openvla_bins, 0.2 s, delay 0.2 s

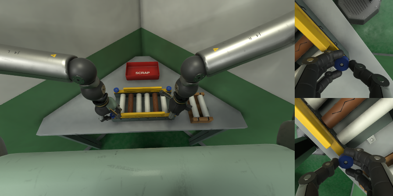R 135 79 592, 0 51 86, 53 -73 43, 24, tips 0 -18 144, 23 9 144, 0 24 147, -23 9 144. L -184 90 585, 0 51 86, -67 64 -38, 25, tips 0 18 144, 23 -10 144, 0 -24 148, -23 -10 144. Base. Head -2 59. Camera 640, 0 -52 -86

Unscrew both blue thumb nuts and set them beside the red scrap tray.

128 128 128 128 123 119 18 128 128 128 128 128 128 128 128 128 128 128 128 128 128 129 128 123 120 19 128 128 128 128 128 128 128 128 128 128 128 128 128 128 128 128 128
